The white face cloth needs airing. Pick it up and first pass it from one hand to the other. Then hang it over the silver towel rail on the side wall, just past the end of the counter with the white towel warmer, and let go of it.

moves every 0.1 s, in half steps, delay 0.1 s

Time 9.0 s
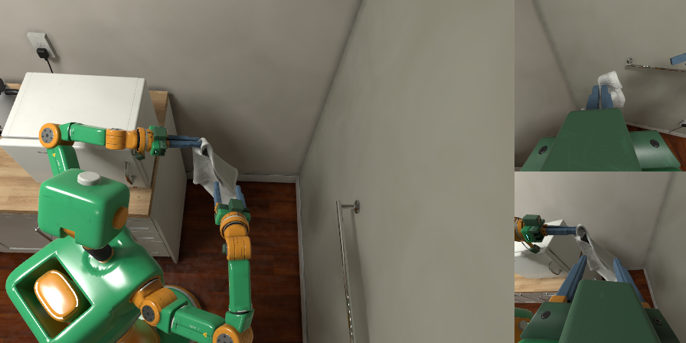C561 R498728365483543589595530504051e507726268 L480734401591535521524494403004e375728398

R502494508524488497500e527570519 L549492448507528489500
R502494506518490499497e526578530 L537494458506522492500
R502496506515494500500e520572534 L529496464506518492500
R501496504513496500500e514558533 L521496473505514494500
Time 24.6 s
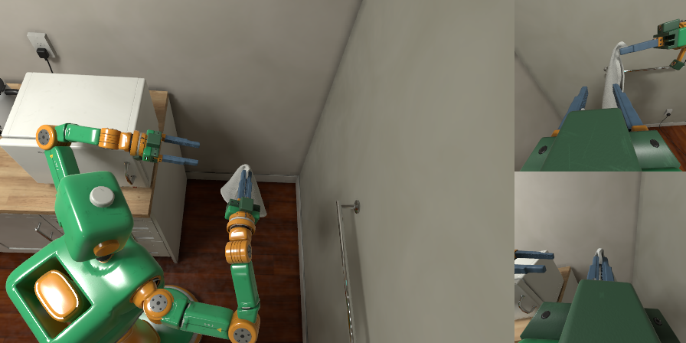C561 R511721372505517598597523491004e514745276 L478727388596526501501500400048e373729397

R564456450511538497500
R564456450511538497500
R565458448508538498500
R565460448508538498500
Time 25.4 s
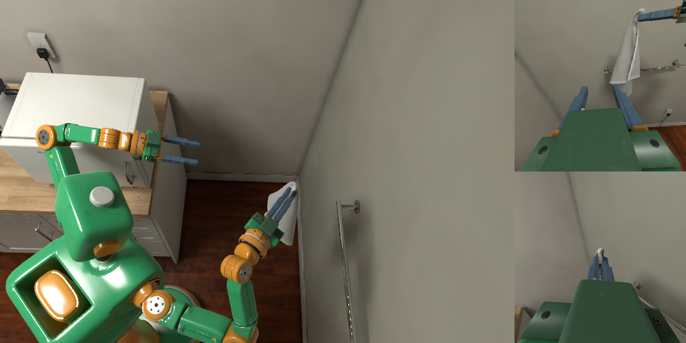C561 R542702349557502582579524444004e512740269 L478727389596526501501500400048e373729397

R563458444509538496500
R563458444509540496500
R562458446509540496500
R560460445508538498500
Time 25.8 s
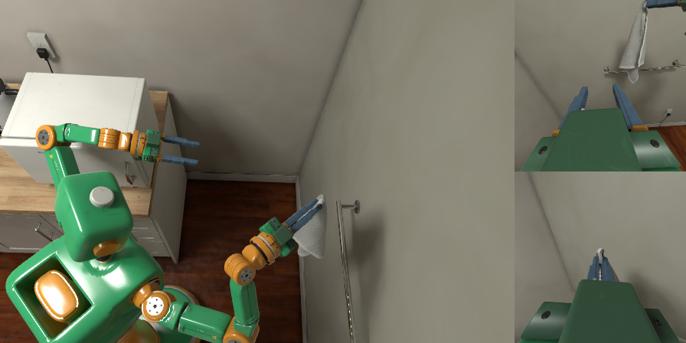C561 R555693338577496564562527427004e512738271 L478727388596526501501500400048e373729397

R560460445508538498500
R560462445509536496500
R560466449507532495500
R560472456506526494500
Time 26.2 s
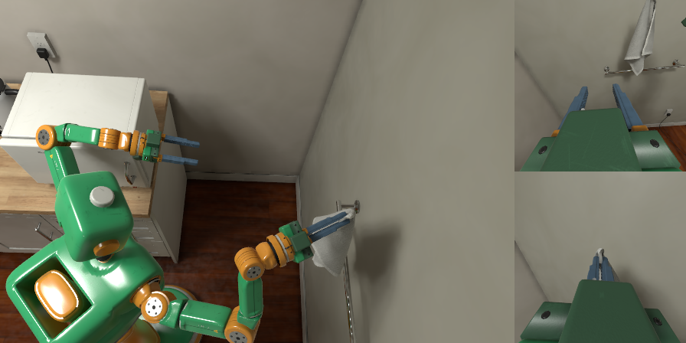C561 R569685326590491542543532415003e512734275 L478727389596526501501500400048e373729397

R561480464506518494500
R564490470505510491500
R565498476503506490500
R564502477501504491500
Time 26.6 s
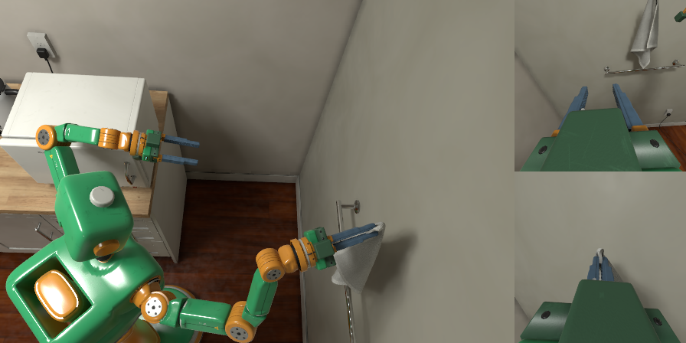C561 R583681319594486532535534413003e513733277 L478727389596526501501500400048e373729397

R562502481501502491500
R563502484502500492500
R560502484502500492500
R553500485501500494500
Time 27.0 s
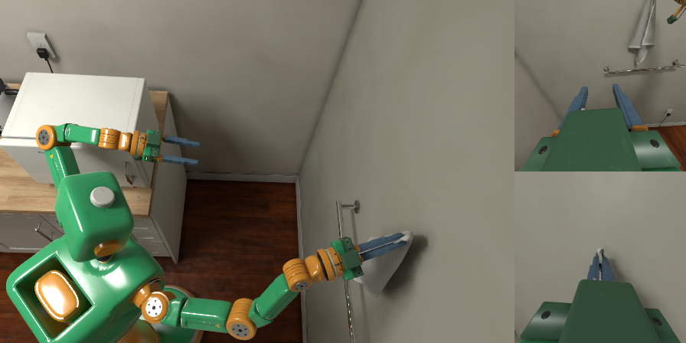C561 R597681314593480531536534413003e513733279 L478727388596526501501500400048e373729397

R542500488501500494500
R528500491500502496500
R515500495
R504498498
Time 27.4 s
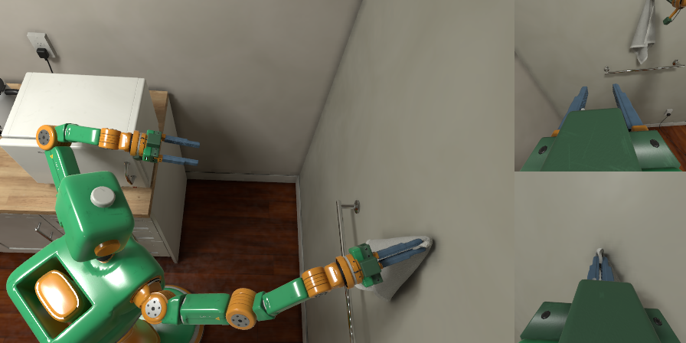C561 R606681312592476531537533414003e512729284 L478727388596526501501500400048e373729397

hold
hold
hold
hold
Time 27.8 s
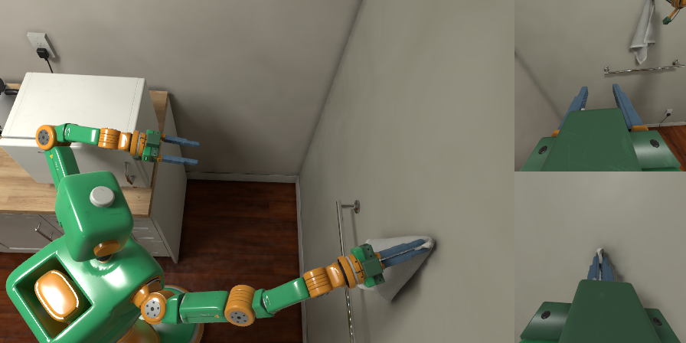C561 R606681312592476531537533413003e512727286 L478727388596526501501500400048e373729397

hold
R493500500
hold
hold
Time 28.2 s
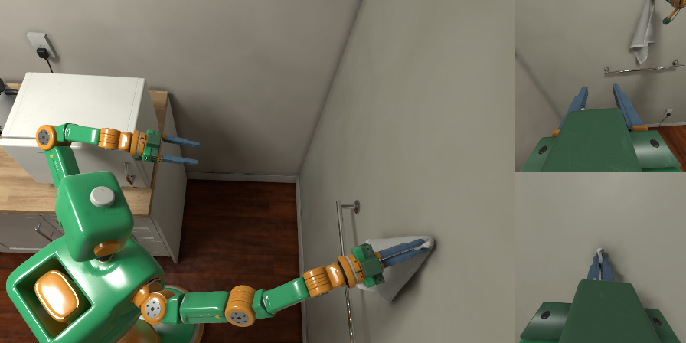C561 R606681312592476531537533413003e512727286 L478727388596526501501500400048e373729397

hold
hold
hold
hold
hold
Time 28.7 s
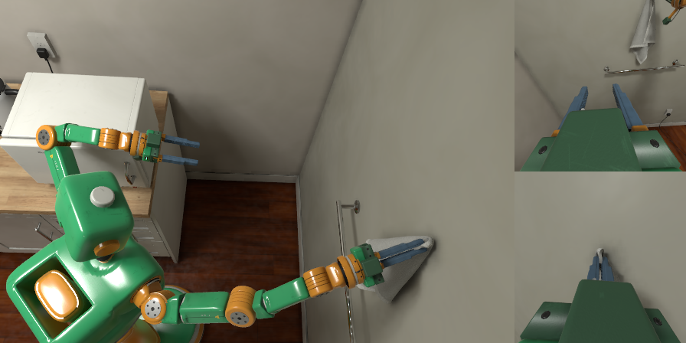C561 R606681312592476531537533413003e512727285 L478727388596526501501500400048e373729397

hold
R496508500
R497518501
R498532499501500498500
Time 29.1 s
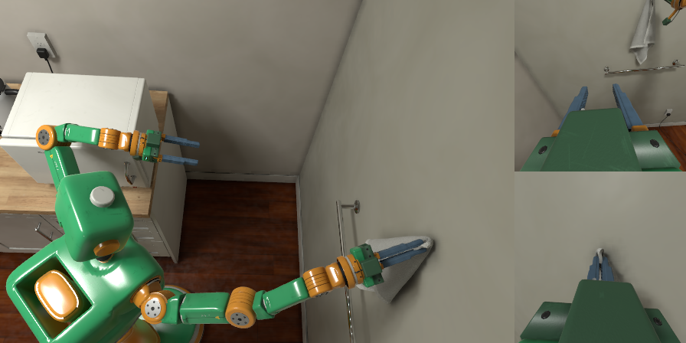C561 R606682312592476530537533413003e512728285 L478727388596526501501500400048e373729397

R498546499
R498560499
R498568499499500502500
R498578499498500503500
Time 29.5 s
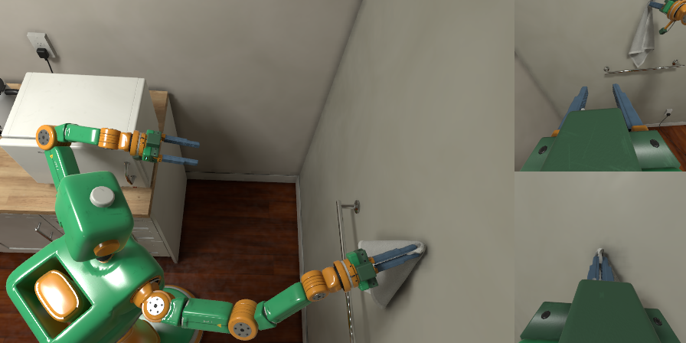C561 R607693312592475530537533413003e514738279 L478727388596526501501500400048e373729397

R498588499500500504500
R496600500499500506500
R495604501497498510500
R494596503497498510500e491554488
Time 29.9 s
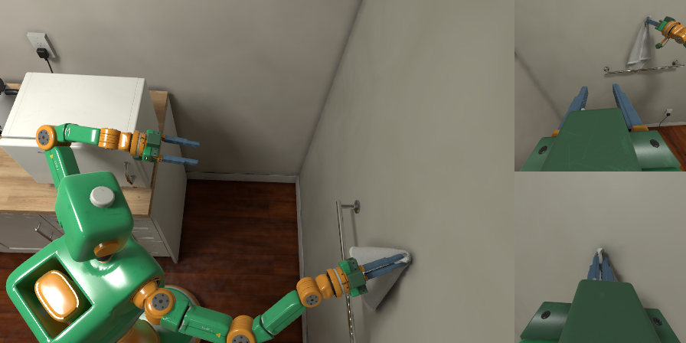C561 R607709312593478530537533413003e513748272 L478727388596526501501500400048e373729397

R495584501497500510500e493568512
R497584498498502508500e491574523
R497594498498502508500e484578528
R495608497497502510500e477578528
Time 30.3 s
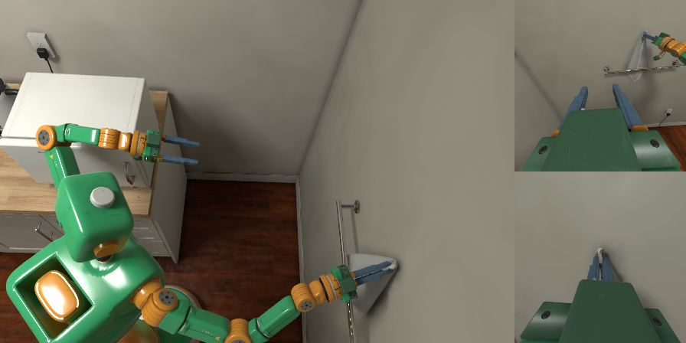C561 R607728313593484532536533413003e511761271 L478727388596526501501500400048e373729397

R489612496497502512500e470574527
R481608496498502511500e465568524
R466594499498502508500e459568522
R447576499498502508500e449570524
